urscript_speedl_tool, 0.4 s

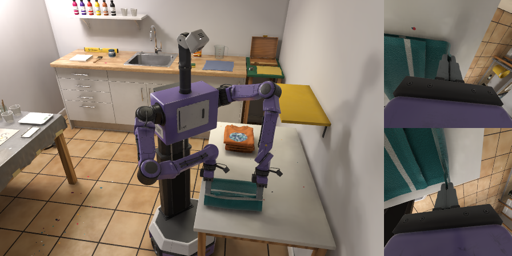R 85 999 987, -5 95 -30, -14 -31 -94, 4. L 341 1000 947, -5 95 -30, -14 -30 -94, 7. Base. Camera 1094, 0 53 85, 100 0 0

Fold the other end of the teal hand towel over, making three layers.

speedl(in_tool([0.002, -0.038, -0.049, -0.09, 0.00, 0.00]), a=5) # right
rq_move(251) # right
speedl(in_tool([0.001, -0.039, -0.049, -0.09, 0.02, 0.00]), a=5) # left
rq_move(234) # left
set_base([0.000, 0.000, 0.000])
